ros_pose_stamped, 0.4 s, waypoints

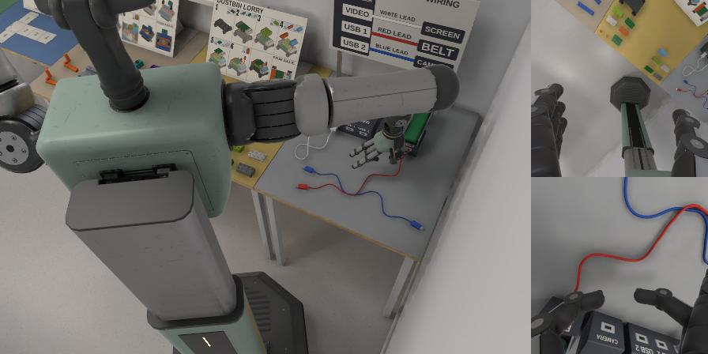R 362 -579 775, 6 3 -100, 2 100 3, 31, tips 0 -25 129, 23 100 131, 0 23 131, -23 101 130. L 531 184 1387, 0 0 -100, 0 -100 0, 126, tips 0 76 145, 23 -74 147, 0 -74 147, -23 -74 147. Base. Camera -489 -248 1938, 58 4 -81, -6 -99 -10
right_pose: {position: {x: 0.3622, y: -0.5788, z: 0.7746}, orientation: {x: 0.008, y: 0.999, z: 0.017, w: 0.029}}
right_gripper: {position: 0.0311}
right_thumb: {thumb_x: 0.0000, thumb_y: -0.0255, thumb_z: 0.1289}
right_index: {index_x: 0.0230, index_y: 0.1002, index_z: 0.1314}
right_middle: {middle_x: 0.0000, middle_y: 0.0233, middle_z: 0.1305}
right_ring: {ring_x: -0.0230, ring_y: 0.1011, ring_z: 0.1304}
left_pose: {position: {x: 0.5312, y: 0.1839, z: 1.3870}, orientation: {x: -1.000, y: 0.000, z: 0.001, w: 0.001}}
left_gripper: {position: 0.1261}
left_thumb: {thumb_x: 0.0000, thumb_y: 0.0757, thumb_z: 0.1449}
left_index: {index_x: 0.0230, index_y: -0.0741, index_z: 0.1465}
left_middle: {middle_x: 0.0000, middle_y: -0.0741, middle_z: 0.1465}
left_ring: {ring_x: -0.0230, ring_y: -0.0741, ring_z: 0.1465}
base: {forward: 0.0000, left: 0.0000, turn_left: 0.000}

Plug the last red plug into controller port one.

right_pose: {position: {x: 0.3471, y: -0.4796, z: 0.7742}, orientation: {x: -0.241, y: 0.970, z: 0.023, w: 0.020}}
right_thumb: {thumb_x: 0.0000, thumb_y: -0.0258, thumb_z: 0.1287}
right_index: {index_x: 0.0230, index_y: 0.1027, index_z: 0.1290}
right_middle: {middle_x: 0.0000, middle_y: 0.0229, middle_z: 0.1302}
right_ring: {ring_x: -0.0230, ring_y: 0.1028, ring_z: 0.1295}
left_pose: {position: {x: 0.5320, y: 0.1839, z: 1.3867}, orientation: {x: -1.000, y: 0.000, z: 0.001, w: 0.000}}
base: {forward: 0.0001, left: -0.0001, turn_left: 0.000}
